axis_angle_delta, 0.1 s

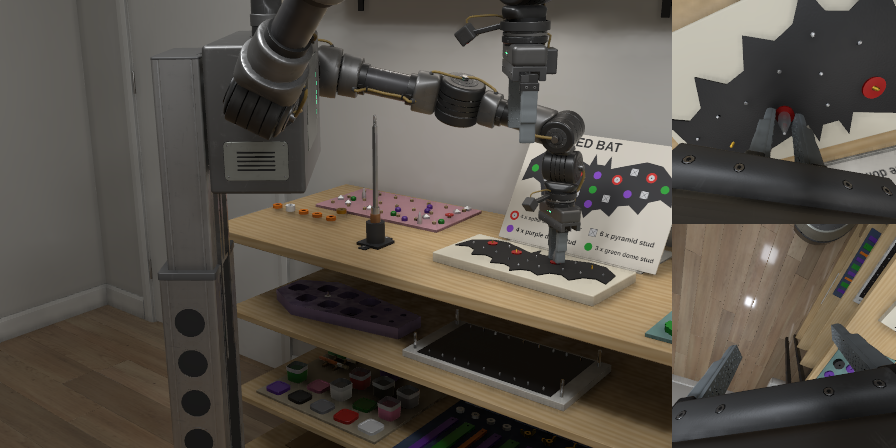R 477 -416 450, 0 0 -100, 0 100 0, 110. L 661 173 46, 0 0 -100, -28 96 0, 22. Base. Camera 286 -1647 679, -6 95 -29, 100 6 -2

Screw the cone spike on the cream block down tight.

right position: 0.0 0.0 0.0
left position: 0.0 0.0 0.0; rotation: 0.26 -0.02 0.97 0.1; gripper: 0.3
